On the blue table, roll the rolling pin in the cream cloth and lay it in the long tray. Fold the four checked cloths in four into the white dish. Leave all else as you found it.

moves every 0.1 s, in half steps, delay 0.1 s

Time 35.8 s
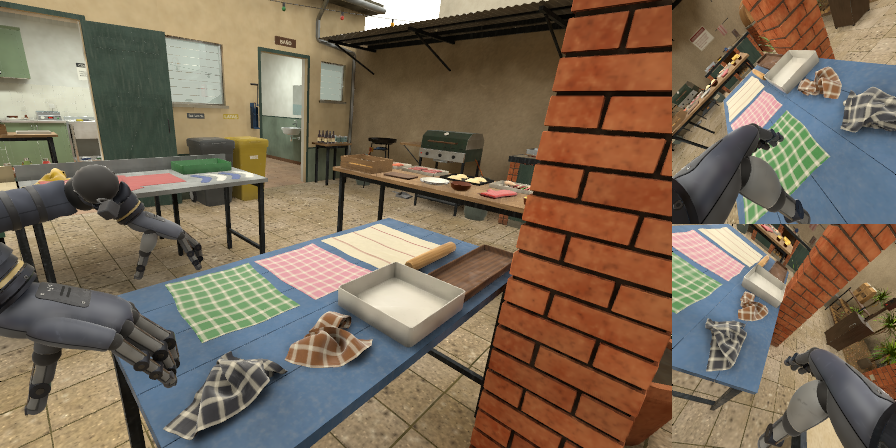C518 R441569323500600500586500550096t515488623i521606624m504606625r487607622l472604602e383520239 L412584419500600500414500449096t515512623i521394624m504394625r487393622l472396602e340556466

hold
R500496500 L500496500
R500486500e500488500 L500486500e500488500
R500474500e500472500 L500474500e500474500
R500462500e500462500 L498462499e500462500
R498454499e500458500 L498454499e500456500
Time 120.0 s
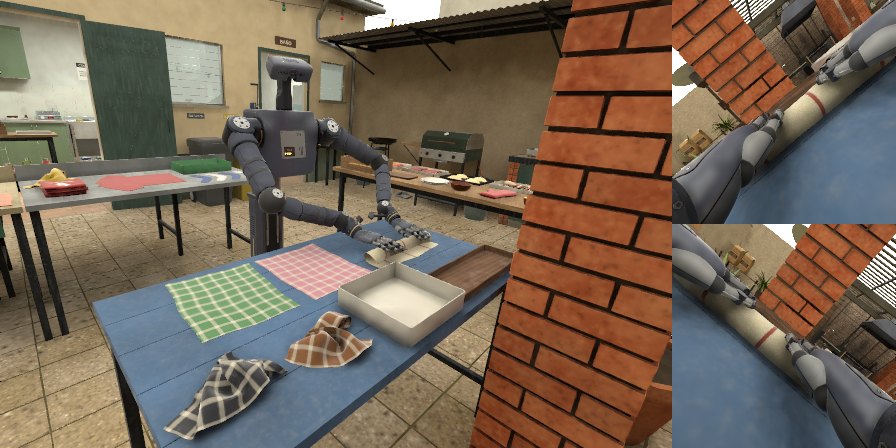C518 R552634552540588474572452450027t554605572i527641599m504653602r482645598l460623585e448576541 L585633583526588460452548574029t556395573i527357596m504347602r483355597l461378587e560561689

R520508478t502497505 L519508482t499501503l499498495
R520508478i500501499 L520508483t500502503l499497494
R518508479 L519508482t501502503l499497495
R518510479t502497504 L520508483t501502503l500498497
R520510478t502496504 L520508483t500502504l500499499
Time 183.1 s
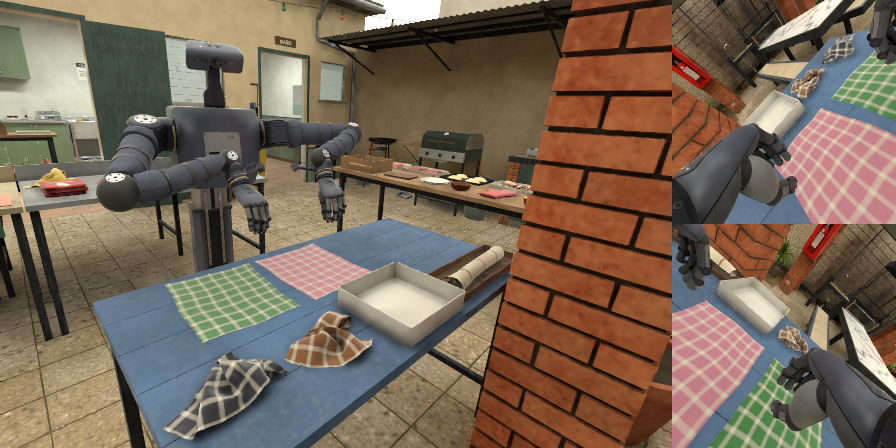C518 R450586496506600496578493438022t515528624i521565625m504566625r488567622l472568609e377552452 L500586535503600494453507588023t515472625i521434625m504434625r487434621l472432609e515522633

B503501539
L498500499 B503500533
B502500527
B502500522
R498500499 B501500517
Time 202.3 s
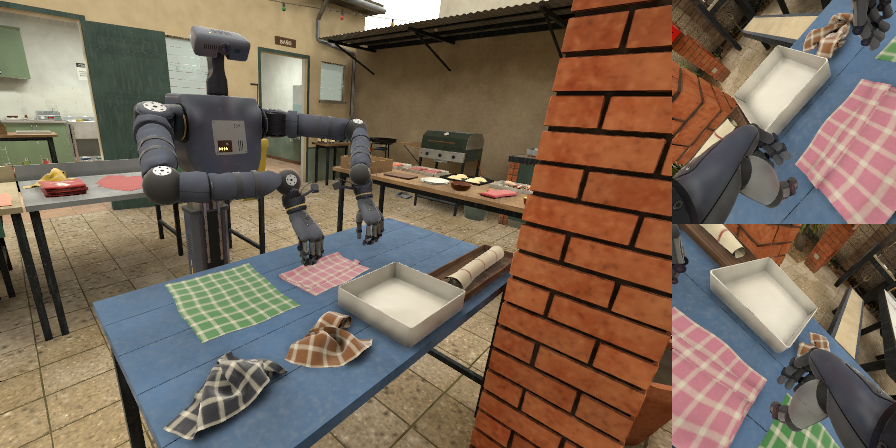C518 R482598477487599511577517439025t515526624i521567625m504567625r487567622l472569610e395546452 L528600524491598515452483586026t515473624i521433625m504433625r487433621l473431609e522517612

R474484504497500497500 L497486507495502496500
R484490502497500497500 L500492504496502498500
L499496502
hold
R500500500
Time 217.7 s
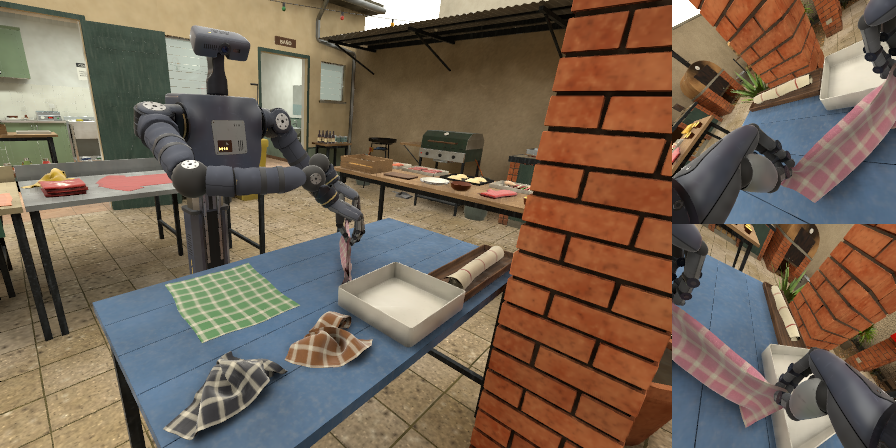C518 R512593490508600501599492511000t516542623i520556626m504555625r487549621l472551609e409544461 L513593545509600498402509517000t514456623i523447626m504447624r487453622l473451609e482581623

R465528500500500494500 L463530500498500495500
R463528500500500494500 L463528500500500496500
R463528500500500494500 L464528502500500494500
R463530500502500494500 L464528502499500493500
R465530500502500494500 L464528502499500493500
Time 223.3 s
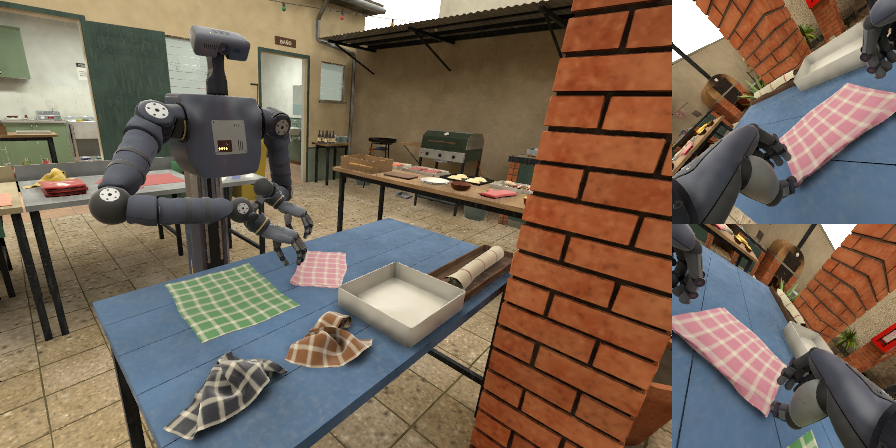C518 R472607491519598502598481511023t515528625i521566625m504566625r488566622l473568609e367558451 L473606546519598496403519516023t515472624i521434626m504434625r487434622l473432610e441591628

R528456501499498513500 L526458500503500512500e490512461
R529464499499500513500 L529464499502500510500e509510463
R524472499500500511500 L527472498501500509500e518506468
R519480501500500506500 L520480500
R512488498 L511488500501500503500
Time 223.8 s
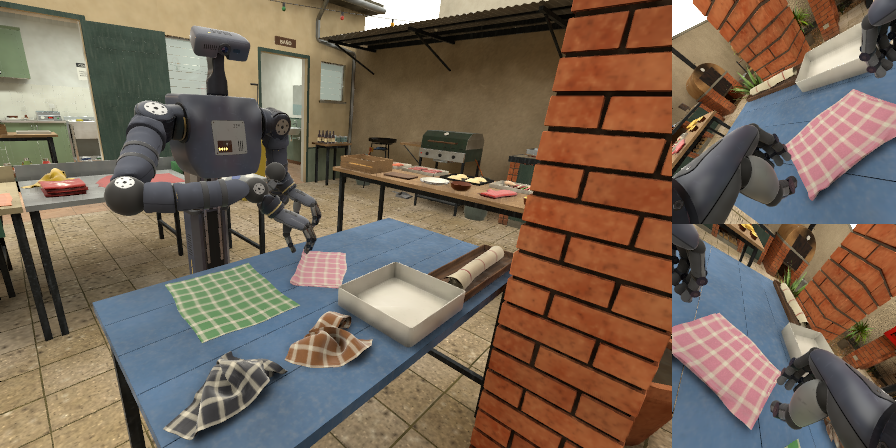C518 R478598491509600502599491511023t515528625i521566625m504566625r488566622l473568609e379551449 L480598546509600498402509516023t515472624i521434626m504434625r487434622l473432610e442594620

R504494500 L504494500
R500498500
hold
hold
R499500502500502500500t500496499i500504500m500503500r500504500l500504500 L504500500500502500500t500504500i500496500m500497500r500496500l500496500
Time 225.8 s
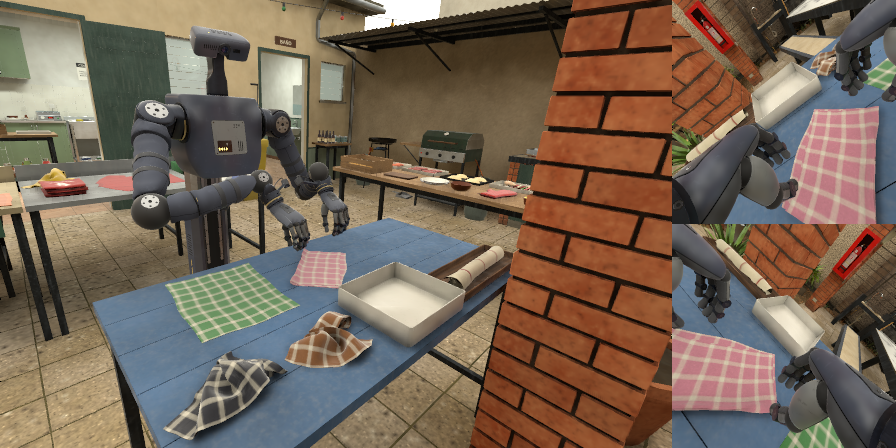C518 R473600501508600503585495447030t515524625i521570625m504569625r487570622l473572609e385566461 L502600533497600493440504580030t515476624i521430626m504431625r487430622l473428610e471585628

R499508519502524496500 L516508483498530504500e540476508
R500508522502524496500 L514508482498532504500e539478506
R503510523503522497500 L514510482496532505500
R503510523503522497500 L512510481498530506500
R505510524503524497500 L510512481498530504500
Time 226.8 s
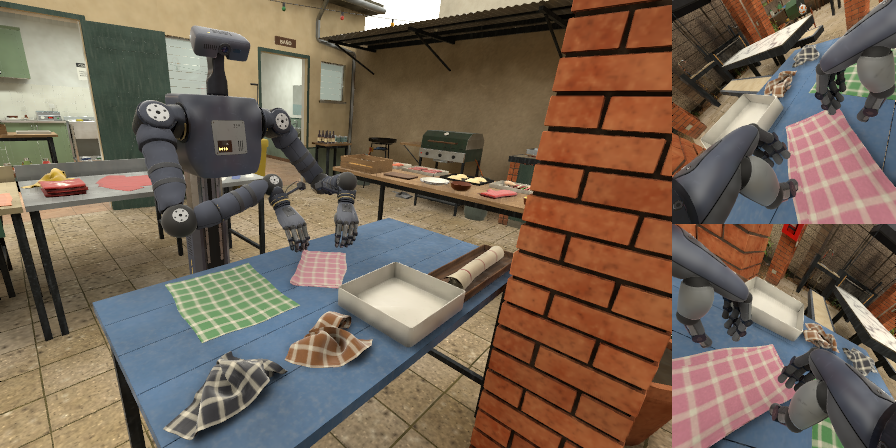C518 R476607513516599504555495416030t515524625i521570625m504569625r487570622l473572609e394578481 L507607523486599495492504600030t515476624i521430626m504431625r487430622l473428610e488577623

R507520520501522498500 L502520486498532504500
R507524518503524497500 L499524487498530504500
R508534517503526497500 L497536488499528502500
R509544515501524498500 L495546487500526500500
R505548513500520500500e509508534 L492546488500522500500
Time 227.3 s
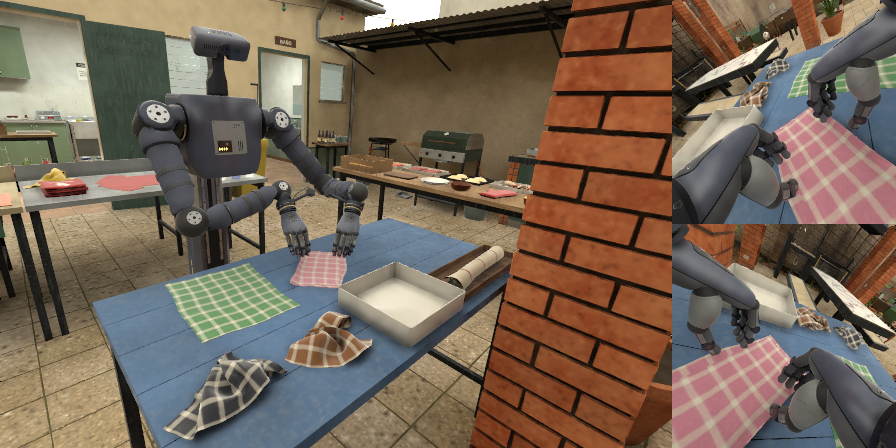C518 R478615518518598501534495406030t515524625i521570625m504569625r487570622l473572609e397582492 L507616520482598499521505598030t515476624i521430626m504431625r487430622l473428610e491577615

R504542510500516500500e513500521 L493542491500518500500
R504530506500512500500e514496508 L494532493500512500500
R502518501500508500500e511494500 L497518497500506500500
hold
R499502502
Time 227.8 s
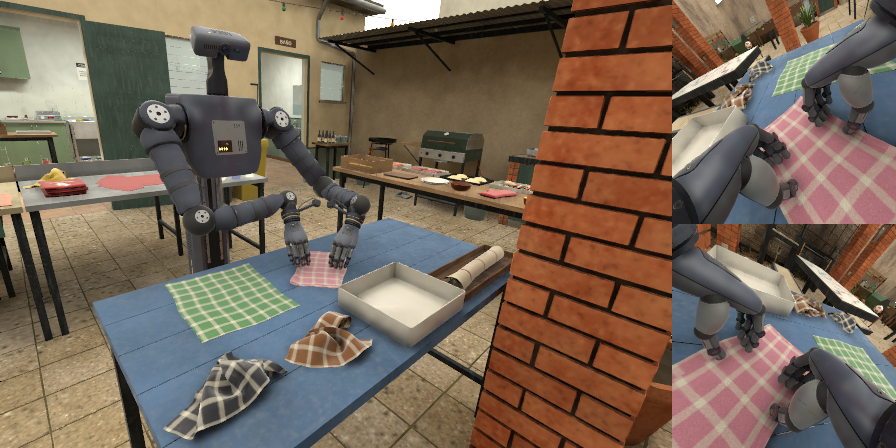C518 R479623519518598499524495403030t515524625i521570625m504569625r487570622l473572609e400582495 L505623518482598501531505595030t515476624i521430626m504431625r487430622l473428610e491577611

L500500500
R500500500
hold
R501506498 L500504500
R500512500 L498508499
R500514500 L498510499
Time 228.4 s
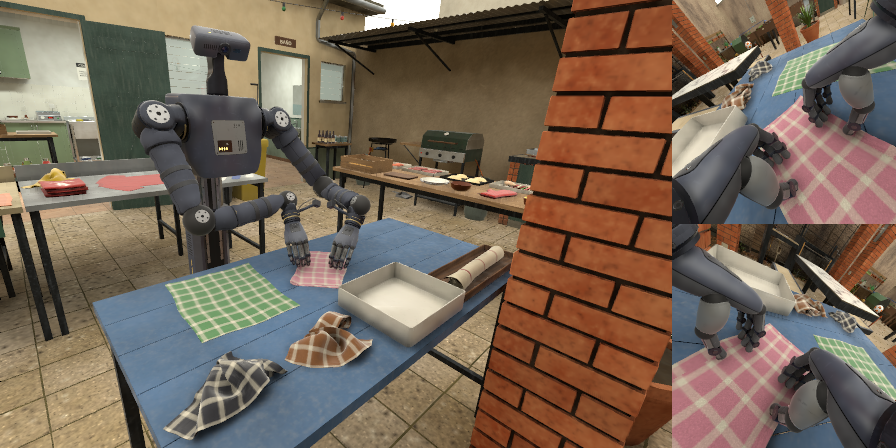C518 R479624519518598500524495403030t515524625i521570625m504569625r487570622l473572609e400582495 L505623518482598501530505595030t515476624i521430626m504431625r487430622l473428610e490578611

R500512500 L500506500
R500510500
R500508500 L500502500
Rm500501500
Rt501500500 L502504501
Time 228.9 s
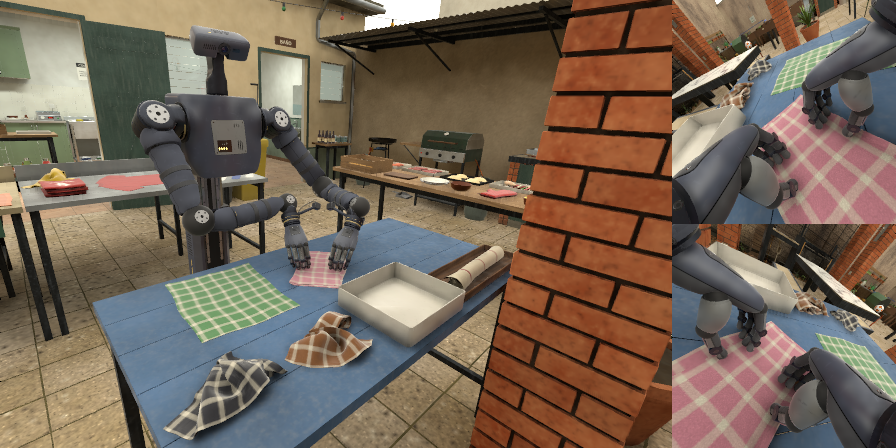C518 R479625519518598500524495403030t514524624i521570625m504569625r488570622l473572609e400582496 L505625518482598501530505595030t515476624i521430626m504431625r487430622l473428610e490578611

R500506500 L502504501
Rm500500501 L500504500
hold
Rt501499500
Lt500501501
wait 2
Rt500504500i500495500m500495500r500495500l500495500 Lt500494500i500506500m500505500r500505500l500505500
hold
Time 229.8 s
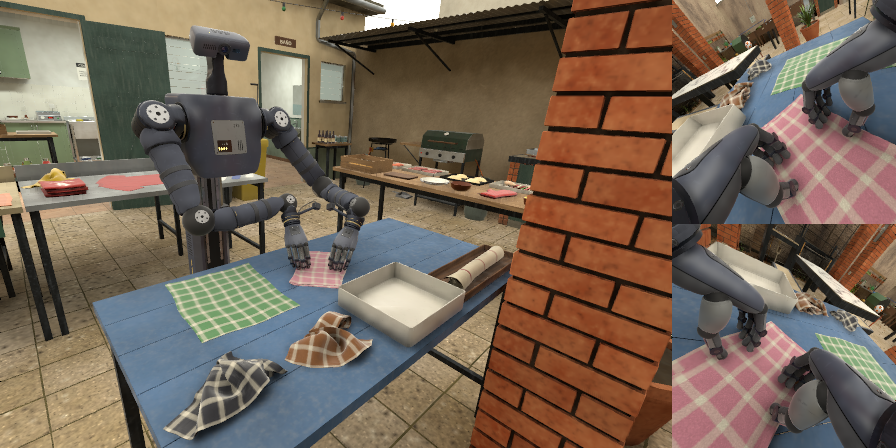C518 R479625519518598499524495403028t515525624i521569625m504568625r488569622l472571609e400582496 L505625518482598501530505595029t515475625i521432626m504432625r487431622l473429610e490578611

Ri500495500m500495500r500495500l500495500 L500506500t500494500i500506500m500505500r500505500l500505500
Rt500504500i500495500m500496500r500495500l500495500 Lt500494500i500506500m500505500r500505500l500505500
Ri500495500m500496500r500495500l500495500 Li500506500m500505500r500505500l500506500
Rt500504500i500495500m500496500r500495500l500495500 L500504500t500494500i500507500m500505500r500505500l500506500
Rt500504500i500495500m500495500r500495500l500495500 Lt500493500i500507500m500506500r500505500l500506500
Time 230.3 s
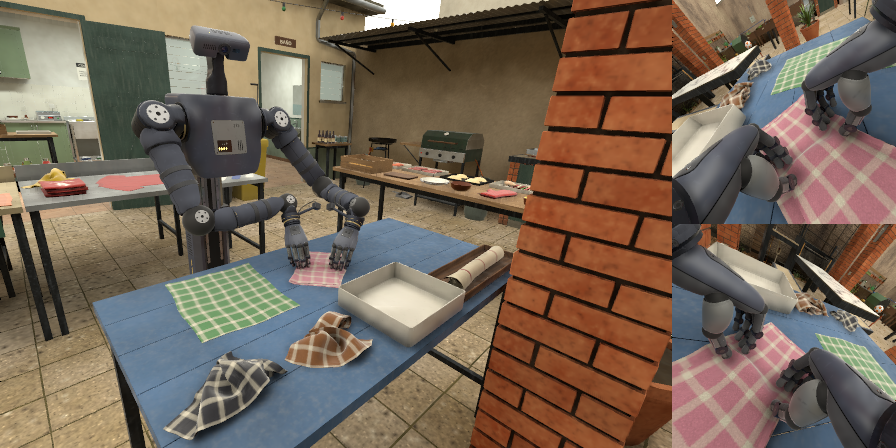C518 R479625519518598499524495403015t516530624i521559626m504562625r488560622l472562609e400582496 L505625518482598501530505595011t515467625i521443626m504440626r487440622l473439610e490578611

Rt499504500i500495500r500495500l500495500 Lt500493499i500507499m500506499r500505500l500506500
Rt499505500i500494500m500496500r500495500l500495500 Lt499492499i500507499m500506499r500506500l500506500
Rt499505500i500494500m500495500r500494500l500495500 Lt499493499i500506499m500506499r500506500l500506500
Rt500505500i500494500r500494500l500495500 Li500506499m500505500r500506500l500506499
R499508502t500506500i500494499m500495500r500494500l501495500 L502506501m500505500r500506500l500505499
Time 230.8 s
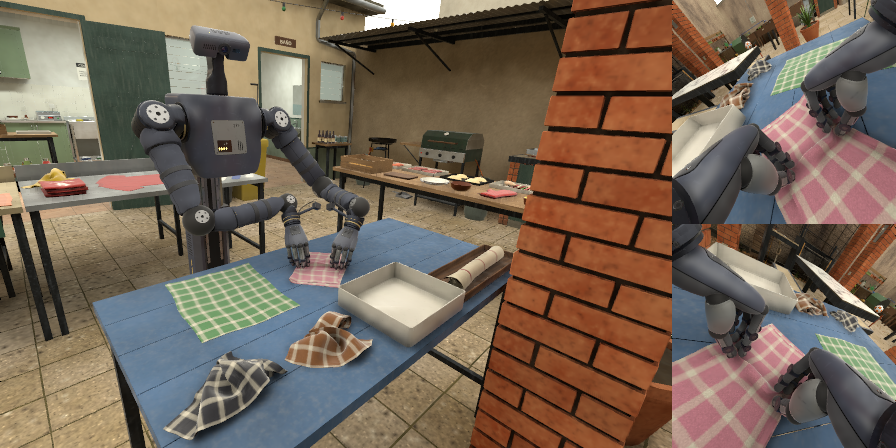C518 R479625519518598499524495403003t515536625i521552626m504556625r487553622l472553609e400582496 L505625518482598500531505595000t515462625i522448626m504446626r487449622l473449609e490578611

Rt500506499i500495498m500495500r500494499l501495500 Lt500497499i499503499m500506500r500505500
R497508501t500507499m500495500r500498499 L503506503t500490497i499506498m500503499
Rt500504499i500498499m499500500r500499499 Lt502474489i498515494m500506496
Rt501519494i499490497m500497498r501498499 Lt505461480i497522490m501509494
R497508501t504533485i498482493m500492496r501497499 Lt505457476i496525488m501511494
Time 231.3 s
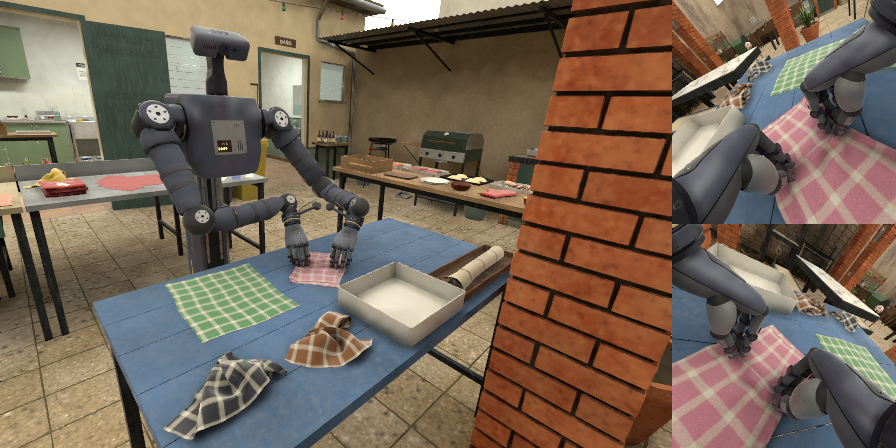C518 R480625519519598499524495403001t515537625i522551626m504555625r488549621l473549609e400582496 L505625518482598500531505595000t515461625i523449626m504449625r487453622l473451609e490578611

Rt505542476i497476488m501489494r501496498 Lt505458476
Rt506542476m501490495
Ri498475487m501491496
hold
R499508497
L502506501
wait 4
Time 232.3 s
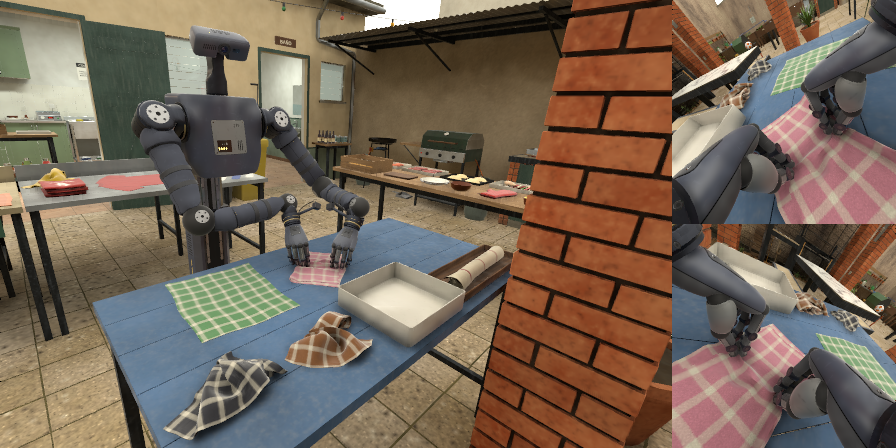C518 R479625519518598500524495403000t515539625i521551626m505551624r488545619l473549609e400582496 L505625518482598500530505595000t515460625i522448626m504450624r487453622l473451609e490578611

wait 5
R499506497
R499502497e507494490 L504502502
R499498497e511488485 L504498502
R499492497e510488487 L503494499
R498486499e510488487 L503486499
R496480500e513488486 L502480501
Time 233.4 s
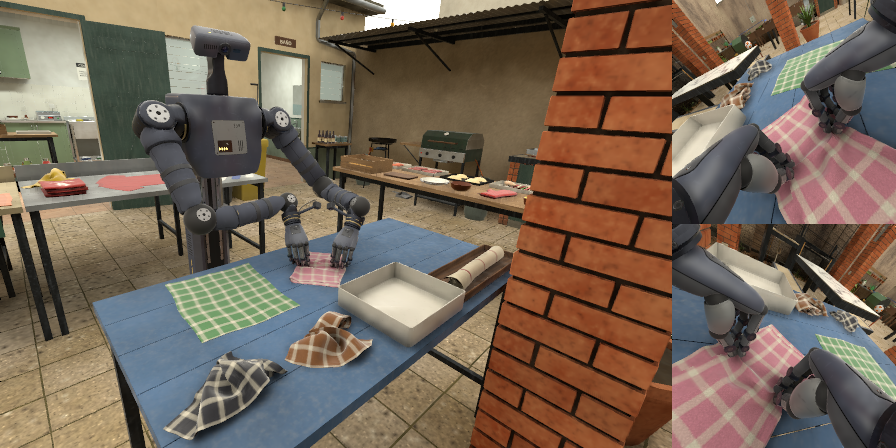C518 R479623519518598499524495403000t515539625i521552626m505551624r489545619l473549609e402580493 L505623518482598501530505595000t515459625i522448626m504450624r487453622l473451609e491578611

R497478501e513486486 L502478501m501509495
R498478499e512486488 L503478499
R498478499e510490491 L503478499
R498480499499500502500 L502480501500502500500
R498482499 L502484501
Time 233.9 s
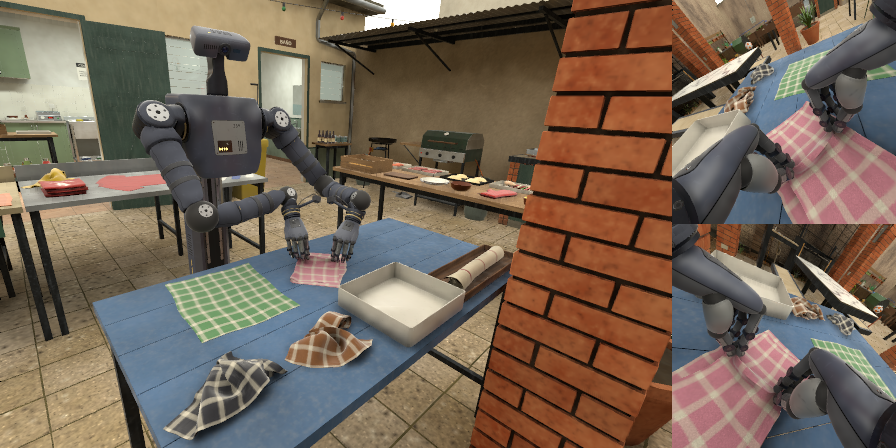C518 R479617519518598499524495403000t515539625i521552626m505551624r489545619l473549609e405577490 L505617518482598501531505595000t515459625i522448626m505450624r487453622l473451609e492577611

R497486501 L503486499
R497492501 L503490499
R498494499 L504494500
hold
hold
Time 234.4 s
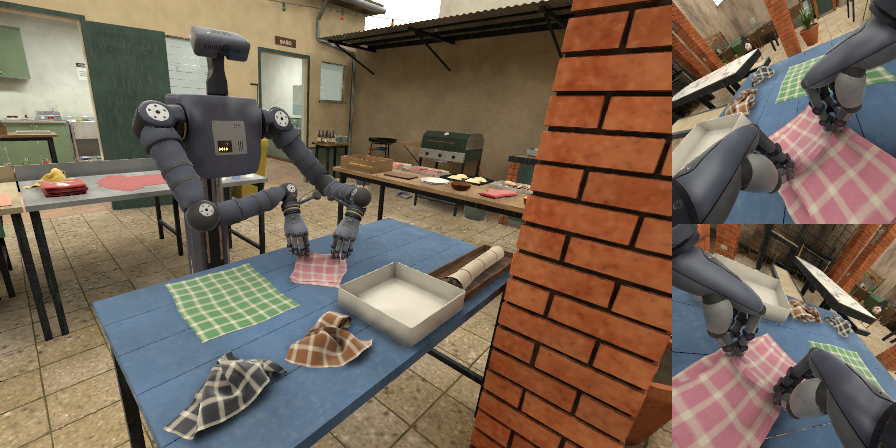C518 R479615519518598499524495403000t515539625i521552626m505551624r489545619l473549609e405576489 L505615518481598501531505595000t515459625i522448626m505450624r487453622l473451609e493576611

hold
R497504501 L502500501
R497506501 L502504501
R497510501 L502508501
R497514501 L502512501499500497500
R497518501 L502518501
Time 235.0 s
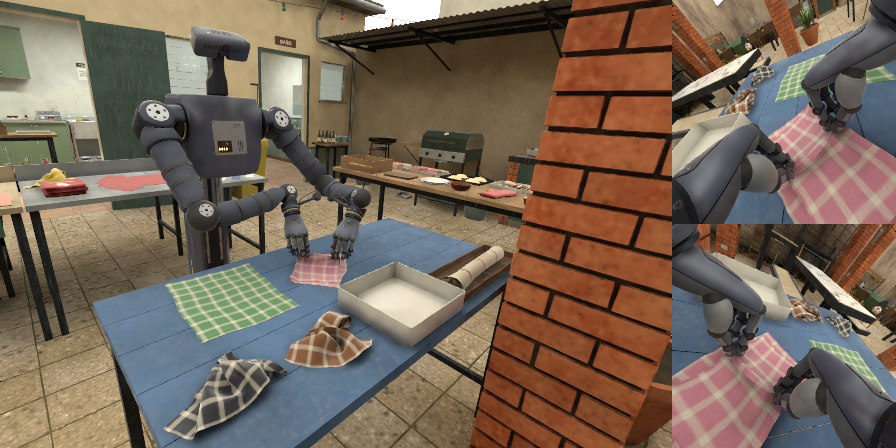C518 R479617519518598499524495403000t515539625i521552626m505551624r489545619l473549609e405577490 L505617518482598500531505595000t515459625i522448626m505450624r487453622l473451609e492576611

R499522502 L502522501
R499526502 L503524499
R497524501 L502524501
R497520501 L502520501
R497518501500500500500 L500514500
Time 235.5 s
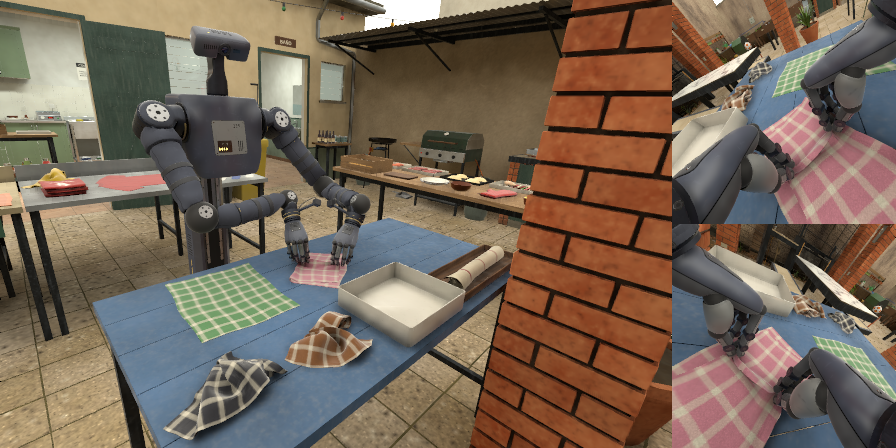C518 R479623519518598499524495403000t515539625i521552626m505551624r489545619l473549609e404578491 L505623518482598500531505595000t515459625i522448626m505450624r487453622l473451609e491578611

R497512501 L501510498
R500506500 L503508499
R500504500
hold
hold
L500500500
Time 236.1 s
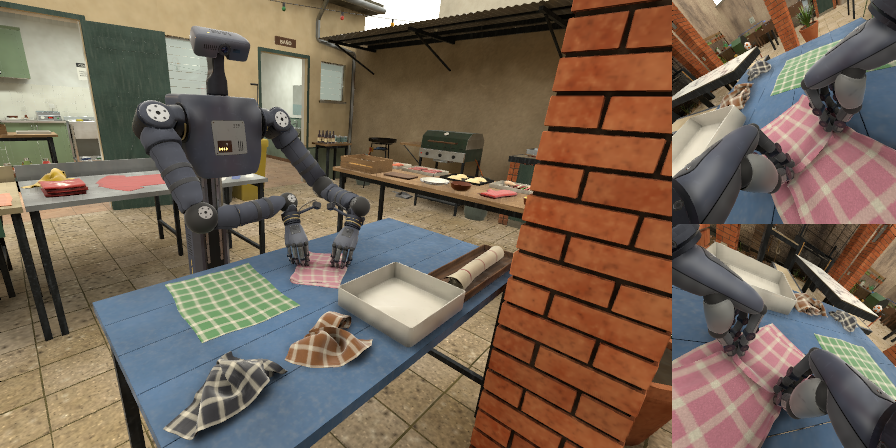C518 R479625519518598499524495403000t515539625i521552626m505551624r489545619l473549609e403579492 L505624518482598500531505595000t515459625i522448626m505450624r487453622l473451609e490578611

hold
hold
hold
L500500500
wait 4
Lt505466482i497520491m499505497r500496500l499497501
Lt502490494i499501498m499491500r499485502l497486502
Lt500517500i499481500m499478501r499477501l498474501
Lt500527501i499476499m500475501r500478500l500477500
Lt500530501i499477498m500481500r501486499l501486499
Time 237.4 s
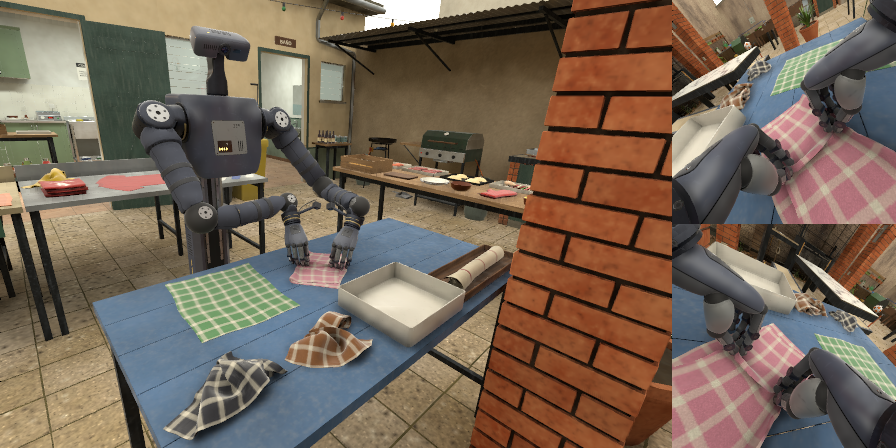C518 R479625519518598499524495403000t515539625i521551626m505551624r488545619l473549609e403579492 L505624518483598500531505595025t515471624i521432626m504430625r486431623l470428610e490578611

Lt500515500i500489499m500491500r501491499l502492499
Lt500504500i500497500r501494499
hold
hold
hold
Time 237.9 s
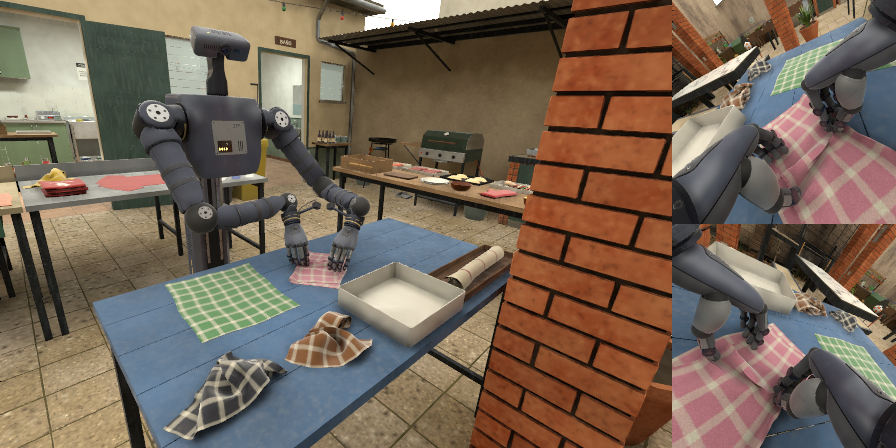C518 R479625519518598499524495403000t515539625i521551626m505551624r489545619l473549609e403579492 L505624518483598500531505595049t515485625i521421625m504421625r488421622l473420609e490578611

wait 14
L502498501
L504496500
L506494500
L506492500
L509490499
L510492498
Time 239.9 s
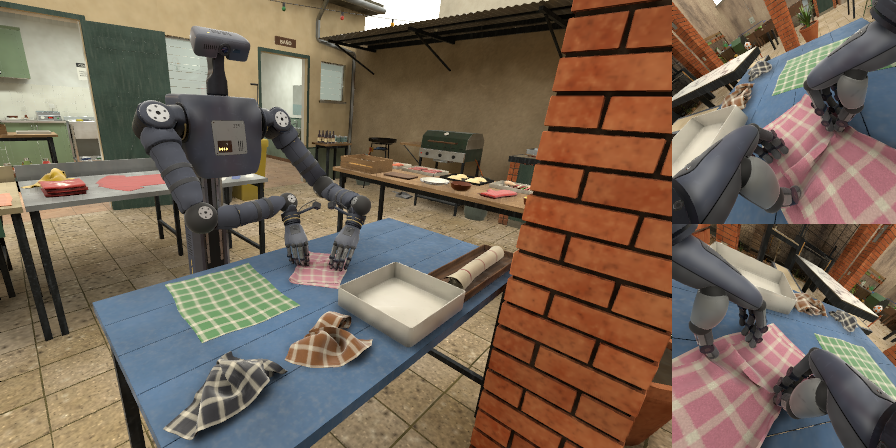C518 R479625519518598499524495403000t515539625i521551626m505551624r489545619l473549609e403579492 L507623518483598500531505595049t515485625i521421625m504421625r488421622l473420609e491577611

L511496500499496497500
L513500501
L513502501499496497500
L512504498499496497500
L507504499
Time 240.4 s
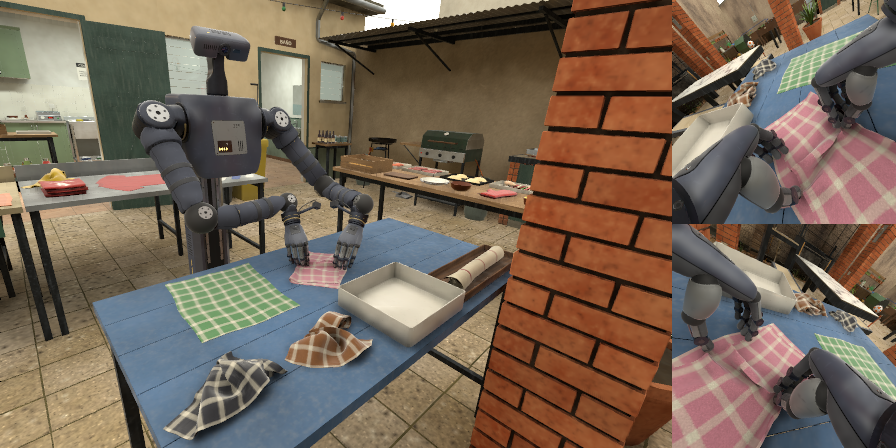C518 R479625519518598499524495403000t515539625i521551626m505551624r489545619l473549609e403579492 L510622518485599499528506596049t515485625i521421625m504421625r488421622l473420609e492577611

L504502500
hold
hold
hold
L498502499
L496506498501498498500
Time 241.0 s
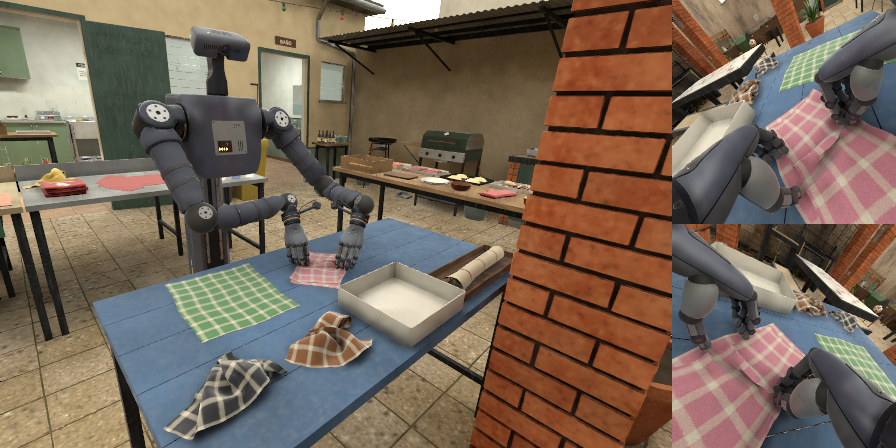C518 R479625519518598499524495403000t515539625i521551626m505551624r489545619l473549609e403579492 L511623518485599499528506596049t515485625i521421625m504421625r488421622l473420609e492577611

L495512496
L496516494503500499500
L496516494
L495514496
L496512498
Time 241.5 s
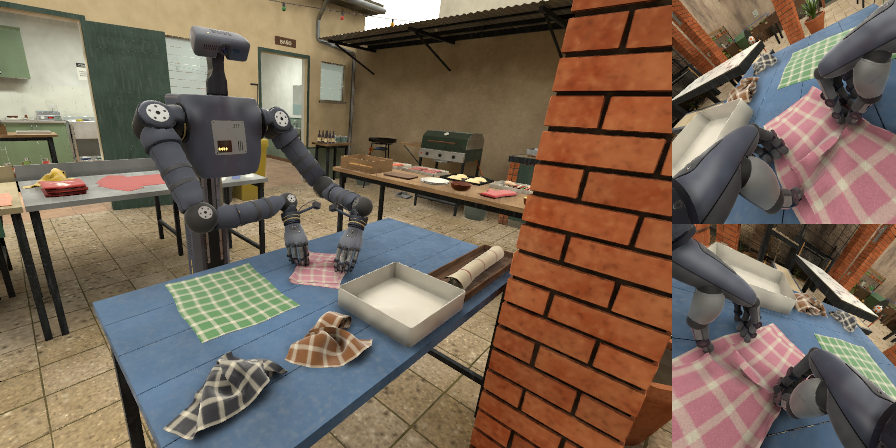C518 R479625519518598499524495403000t515539625i521551626m505551624r489545619l473549609e403579492 L510625517486599500527503596052t515488625i521421625m504421625r488421622l473420609e491577609

L498510499500500500500t500496500
L500506500
Lt501495500
Lt501495500m500501500
Lt501495500
L500504500t501495499
hold
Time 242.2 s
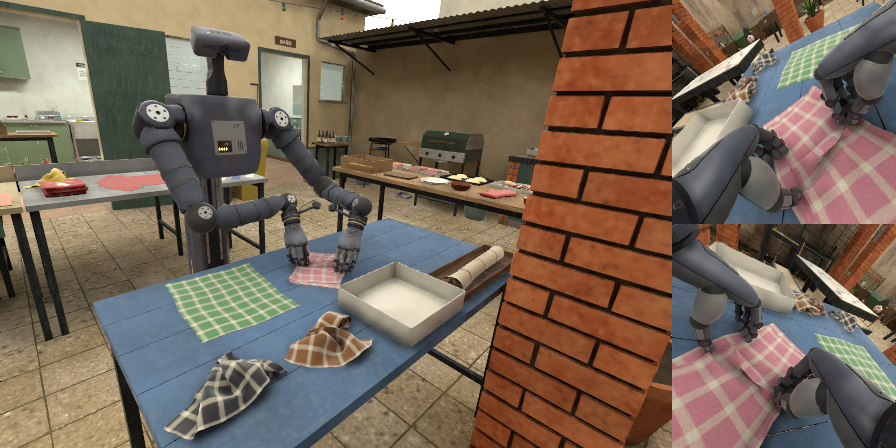C518 R479625519518598499524495403000t515539625i521551626m505551624r489545619l473549609e403579492 L510625517487599501527503596048t515484624i521421625m504422625r488421622l473420609e491577609

hold
hold
Lt499495500i500505500m500505500r500505500l500504500
Lt499496501
L500506500i500505500m500505500r500505500l500504500
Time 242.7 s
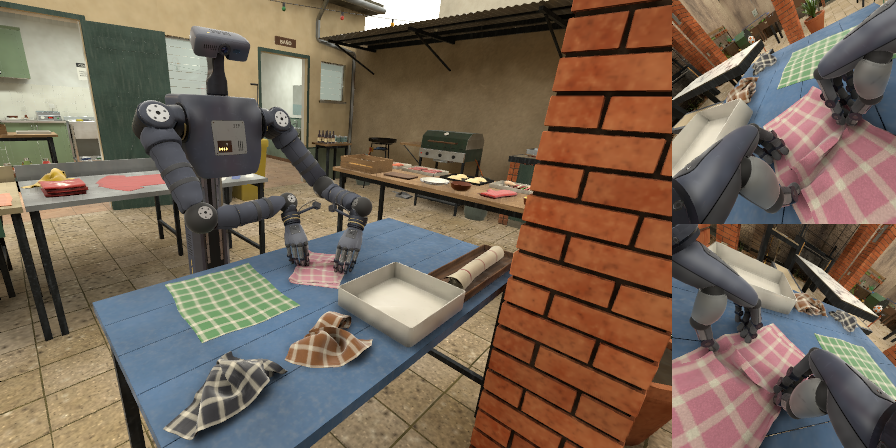C518 R479625519518598499524495403000t515539625i521551626m505551624r489545619l473549609e403579492 L510625516486599500527504596039t515480624i521426625m504426625r488425622l473423609e491578609

Lt500497500i500505500m500505500r500505500l500504500
L501506503t500496500i500505500m500505500r500505500l500504500
Li500505500m500505500r500505500l500504500
Lt500496500i500505500m500505500r500505500l500504500
L500506500t499496500i500505500m500505500r500505500l500504500
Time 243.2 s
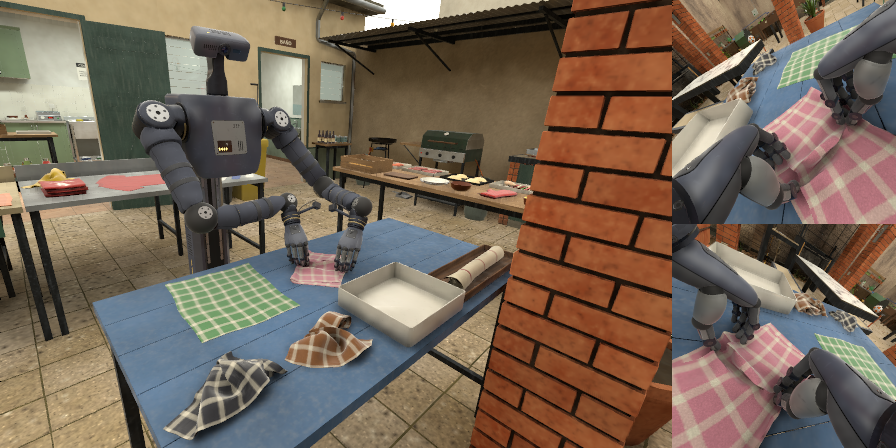C518 R479625519518598499524495403000t515539625i521551626m505551624r489545619l473549609e403579492 L510625517486599500527503596028t516477624i521434626m504434625r488433622l473429609e491577609

Lt499495500i500505500m500505500r500505500l500505500
L500504500t499495500i500506500m500505500r500505500l500505500
Lt500495500i500506500m500505500r500505500l500505500
Lt500495500i500506500m500505500r500505500l500506500
L500506500t500494500i500506500m500505500r500505500l500506500
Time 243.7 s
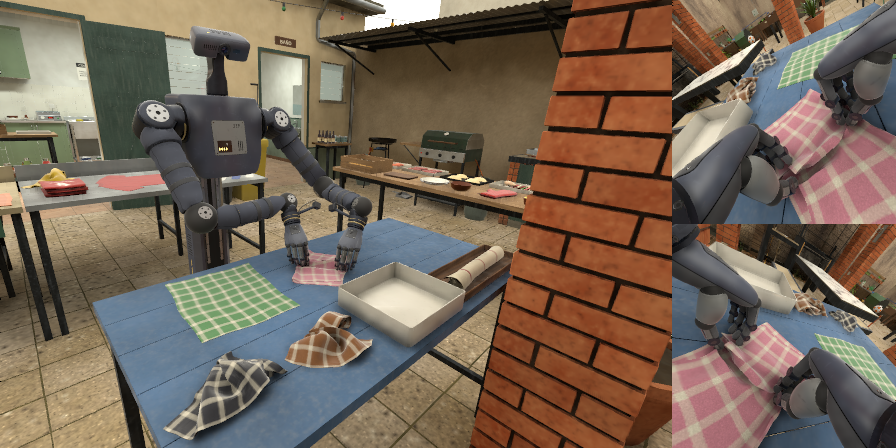C518 R479625519518598499524495403000t515539625i521551626m505551624r489545619l473549609e403579492 L510625516486599500527503596014t515471625i521442626m504442625r488441622l473438610e491578609

Lt500494500i500506500m500505500r500506500l500506500
Lt500494499i500507499m500505500r500506500l500506500
Lt500494500i500507499m500505500r500506500l500506500
Lt499494500i500506499m500505500r500506500l500506500
L501506503t499498499i500506498m500505500r500505500l500506500
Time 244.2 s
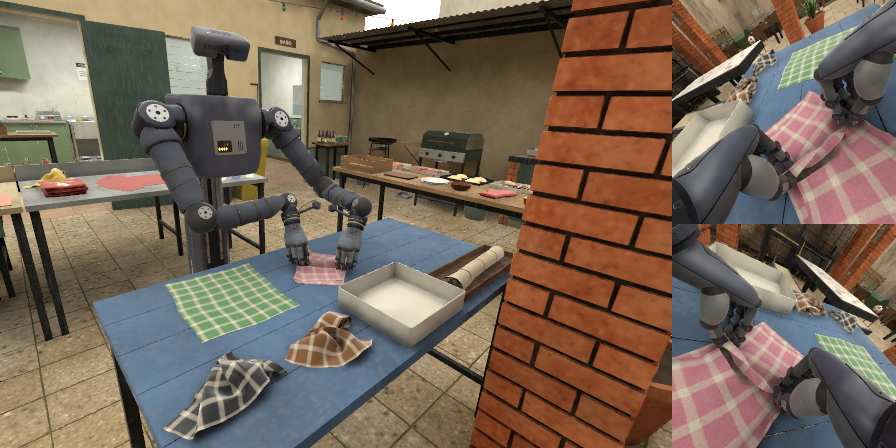C518 R479625519518598499524495403000t515539625i521551626m505551624r488545619l473549609e403579492 L510625516486599500527504596004t515467626i521449626m504448626r488451622l472447610e491578609

Lm500506500
Lt501485496i499507498m500502499
Lt503469489i498513495m501504497
Lt506458479i497520490m501507494
Lt506457477i497522489m501510494
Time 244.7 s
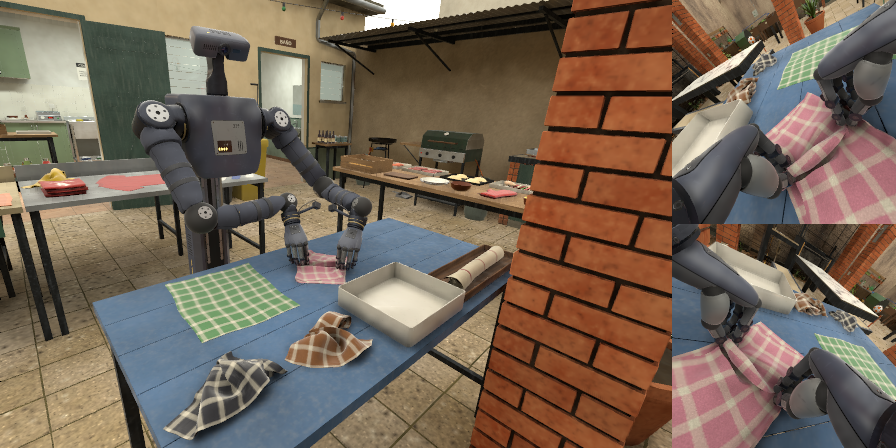C518 R479625519518598499524495403000t515539625i521551626m505551624r489545619l473549609e403579492 L510625516486599500527504596000t515464625i521451625m505451624r488453622l473451610e491578609

hold
hold
hold
hold
L502506501
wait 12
L502508501
hold
hold
hold
R501500498 L502506501
R501496498 L502502501
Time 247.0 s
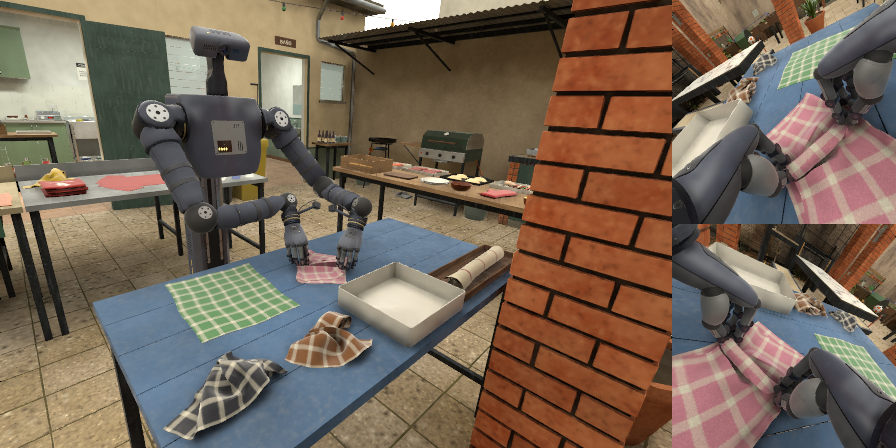C518 R479625519518598499524495403000t515539625i521551626m505551624r488545619l473549609e403579492 L510625516486599500527504596000t515462624i521450625m506450625r488453622l473451610e491578609

R501492498 L500498500
R500488500 L500492500
R500482500 L499484502
R500478500 L499478502
R500478500 L500478500
